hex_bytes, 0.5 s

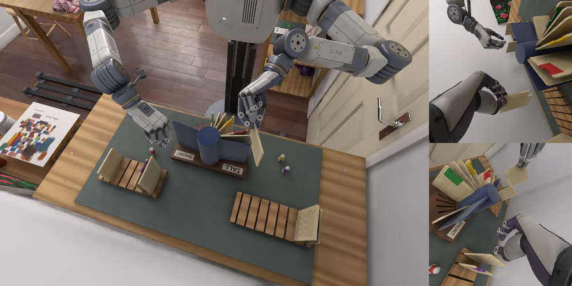R -184 586 304, -7 92 -38, 94 -6 -33, 16, tips 15 31 124, 24 62 126, 6 62 125, -10 40 66, -21 39 59. L 105 498 310, 8 57 -82, 99 3 11, 0, tips 15 -39 124, 24 -54 125, 7 -54 125, -10 -43 56, -22 -41 51. Base. Camera 1678, -1 89 45, 100 1 0

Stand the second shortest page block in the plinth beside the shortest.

6F97019327C580B777D58800800800800800800800800800800800800800800800AD451D4036317CE6BEFFB800800800800800800800800800800800800800800800800800800
